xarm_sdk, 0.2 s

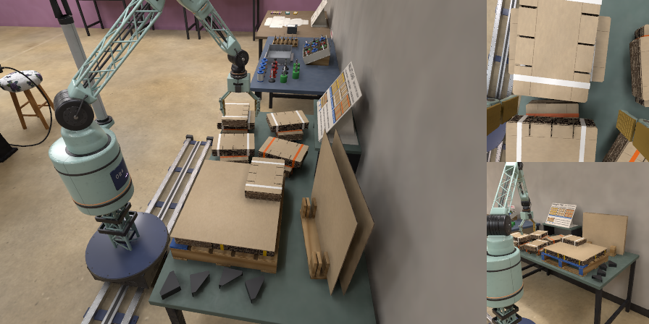R 645 508 196, 0 -2 -100, 100 8 0, 175. Base. Camera 941 -961 1055, -15 76 -63, 98 17 -3
arm.set_servo_cartesian([644.5, 507.7, 195.8, 179.9, 1.0, 94.4])
arm.set_gripper_position(843)
base.move(0.0, 0.0, 0.0)

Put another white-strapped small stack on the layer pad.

arm.set_servo_cartesian([624.4, 558.9, 195.8, 180.1, -0.1, 95.4])
base.move(0.0, -0.1, 0.0)
